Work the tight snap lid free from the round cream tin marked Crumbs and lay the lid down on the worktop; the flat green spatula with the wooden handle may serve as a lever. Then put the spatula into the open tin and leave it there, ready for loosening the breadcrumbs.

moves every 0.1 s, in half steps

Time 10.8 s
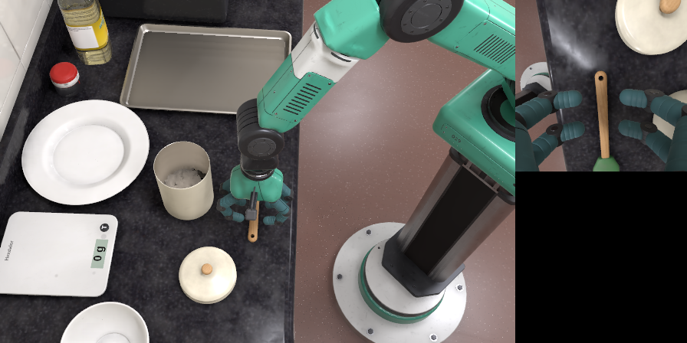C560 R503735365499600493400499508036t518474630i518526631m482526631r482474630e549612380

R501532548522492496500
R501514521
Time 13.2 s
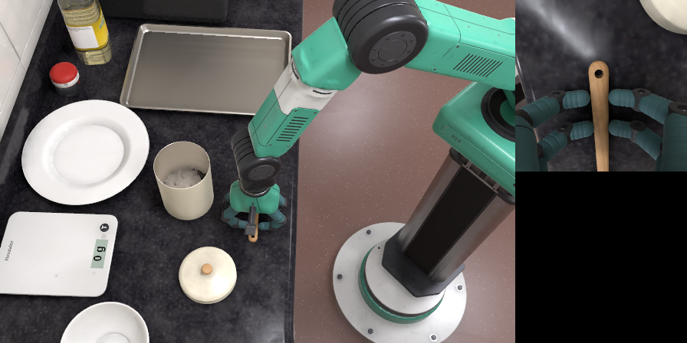C560 R503751368500600500400500507016t518483630i518515631m482515631r482485631e541623378

Rt500504500i500498500m500498500r500499500
Rt500504500i500500499m500500499r500499500
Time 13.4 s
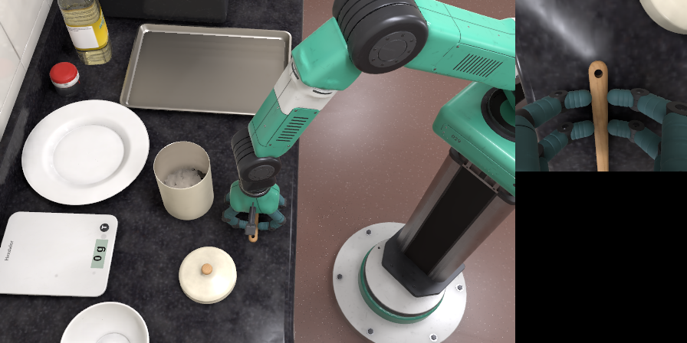C560 R503751368500600500400500507014t518484631i518514631m482514631r482484631e541623378

Rt500502498i500494496m500494496r500506497
Rt500505496i500488493m500488493r500513494
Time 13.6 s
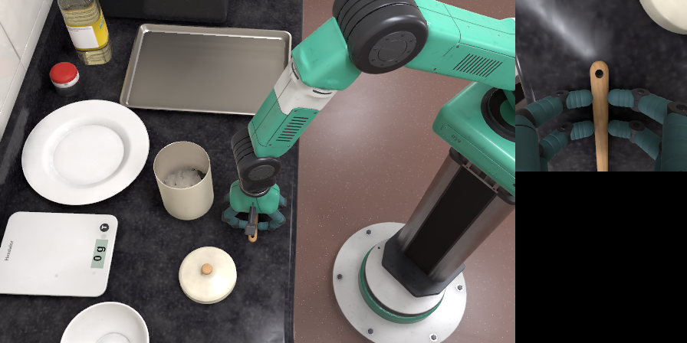C560 R503751368500600500400500507013t518485631i518514631m482514631r482485631e541623378

Rt500508494i500483490m500483490r500517491
Ri500485492m500485492r500515492
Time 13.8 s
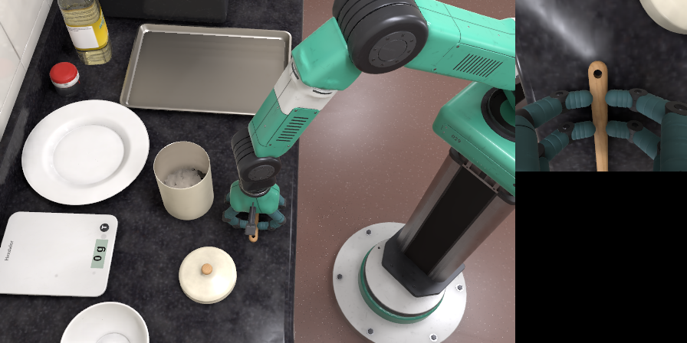C560 R503751368500600500400500507011t518485630i518512629m482512630r482486630e541623378

hold
hold
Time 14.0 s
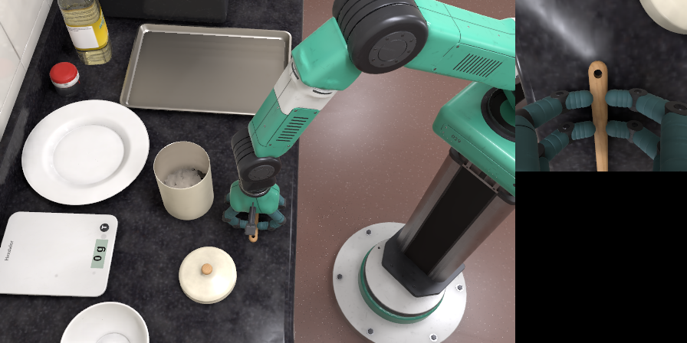C560 R503751368500600500400500507011t518485630i518512630m482512630r482486630e541623378

R504482499
R507460498498500499500
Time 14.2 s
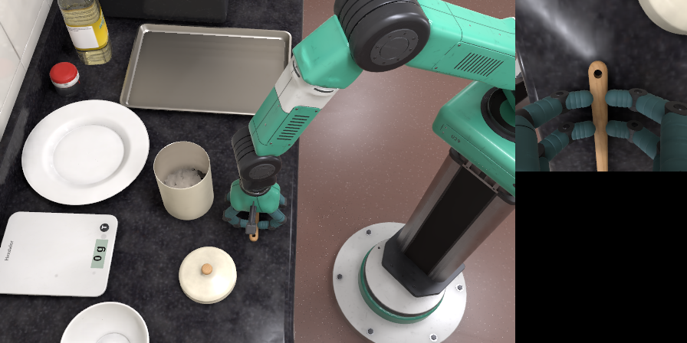C560 R503749368500600500400500507011t518485630i518512630m482512630r482486630e542623378

R510430494491502502500
R510410494482506505500
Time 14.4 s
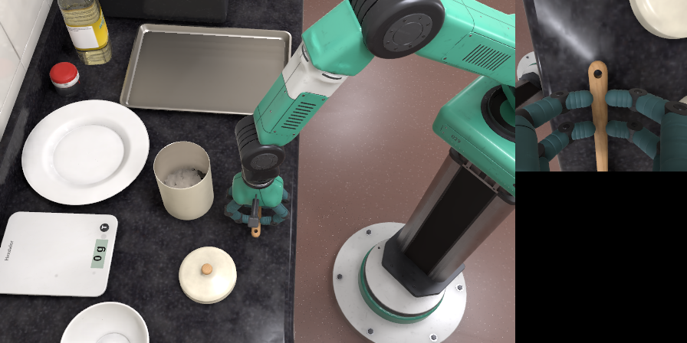C560 R504743367500600497400500507011t518485630i518512630m482512630r482486630e545617379

R504392495473508507500
R497388495467510506500
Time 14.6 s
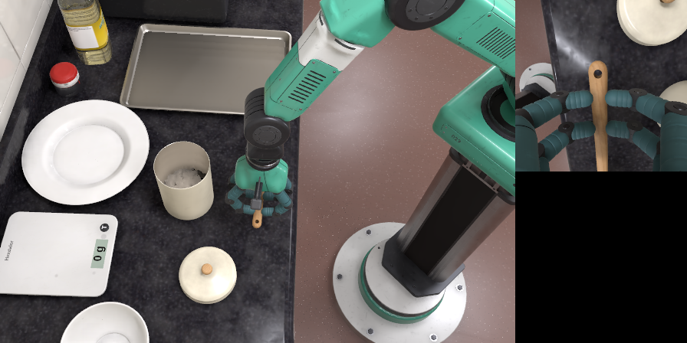C560 R505733366496599488401498510011t518485630i518512630m482512630r482486630e550609383

R486386492465510507500
R477388492467510508500
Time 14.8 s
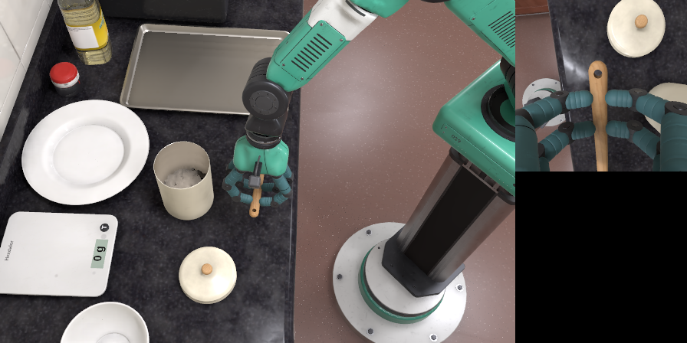C560 R503718365492596474401496515011t518485630i518512630m482512630r482486630e556602387

R469388492467510508500
R463392492467508508500
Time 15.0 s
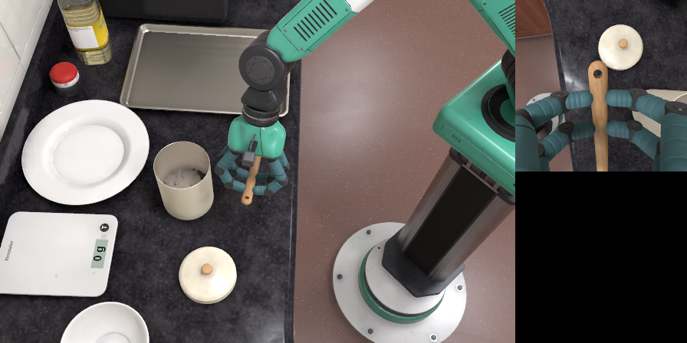C560 R499706364488592463402496519011t518485630i518512630m482512630r482486630e560597391

R455394492465508507500i500487493m500486492r500516491
R449398490464510509500
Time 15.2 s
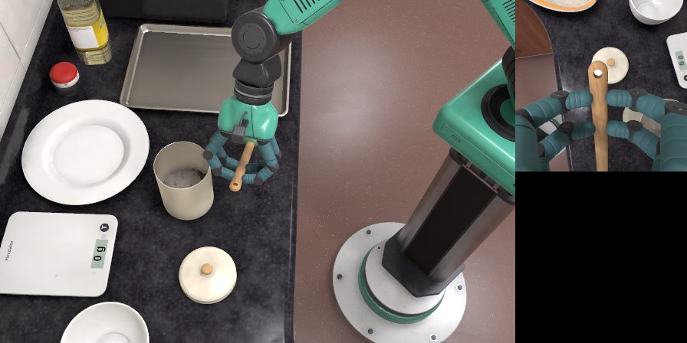C560 R494695362485587452403495523011t518485630i518512630m482512630r482486630e563595395

R443404489464510509500
R437406489466510509500
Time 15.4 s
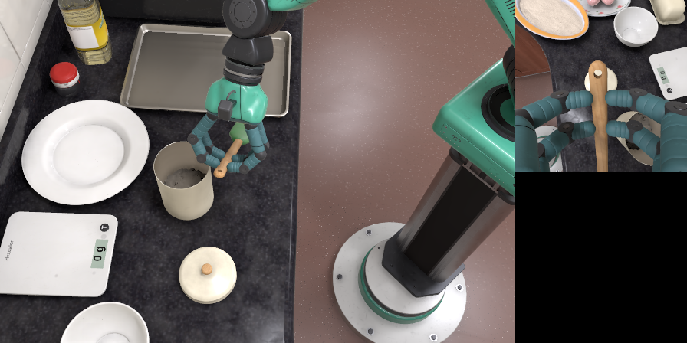C560 R490687361481581445404495526011t518485630i518512630m482512630r482486630e564594397

R429412487467510508500
R423418485465510507500
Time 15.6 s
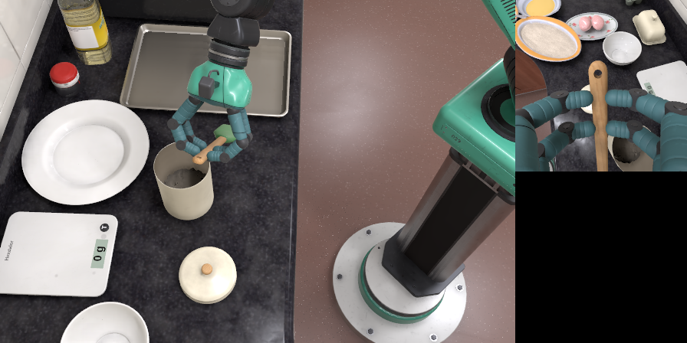C560 R481676359476572435405496531011t518485630i518512630m482512630r482486630e563595399

R416428481465510507500
R408438479466510509500
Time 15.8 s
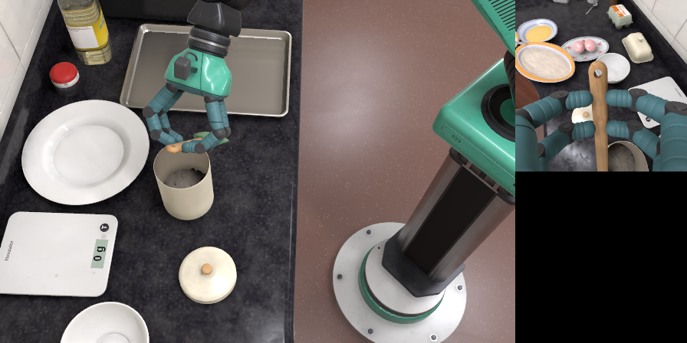C560 R472668357472563427406498535011t518485630i518512630m482512630r482486630e560597400

R405456476466510509500
R411474476471510509500
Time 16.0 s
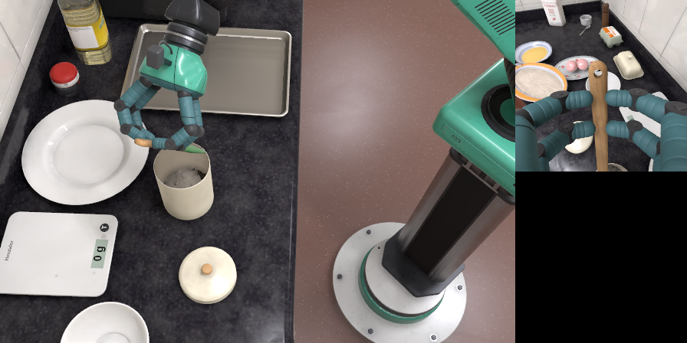C560 R462663354468553422407499538011t518485630i518512630m482512630r482486630e555602401

R442490484480506505500
hold
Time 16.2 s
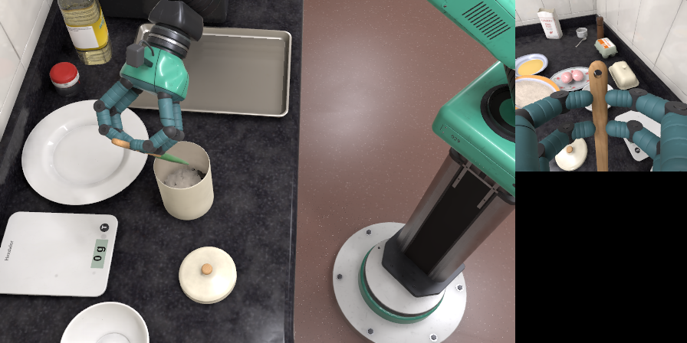C560 R456663353466548419408500539011t518485630i518512630m482512630r482486630e550607401

hold
hold
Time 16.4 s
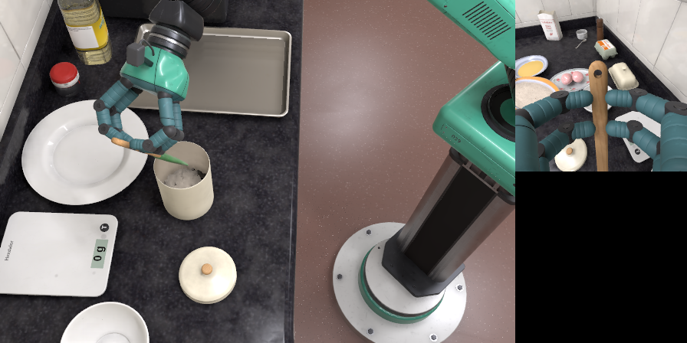C560 R457662353466548419408500539011t518485630i518512630m482512630r482486630e550608401

R502536507
R505572514
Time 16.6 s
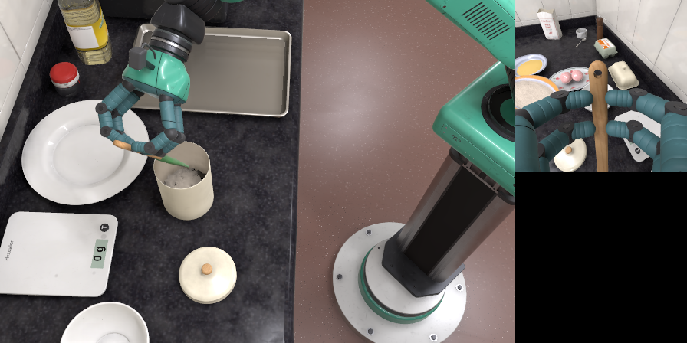C560 R457667354465548419408500539011t518485630i518512630m482512630r482486630e549608401

R507594521
R509594521502500501500
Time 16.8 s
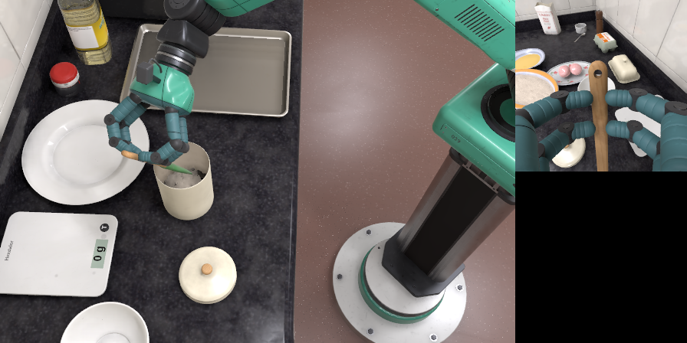C560 R458677356465548419408500540011t518485630i518512630m482512630r482486630e547611402

R509596521504500499500r500516489
R507592519505500497500
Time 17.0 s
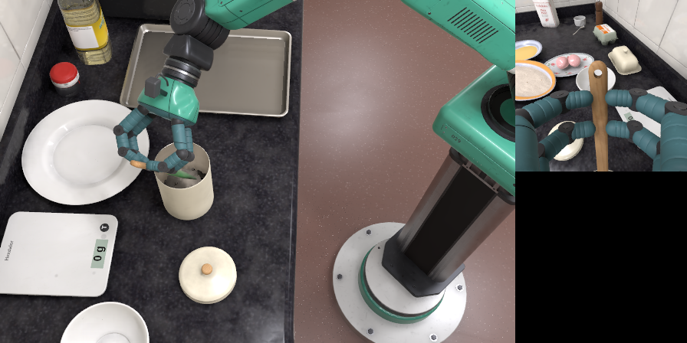C560 R458684357465549420408500539011t518485630i518512630m482512630r482486630e545614403

R508586517
R508580517502500499500
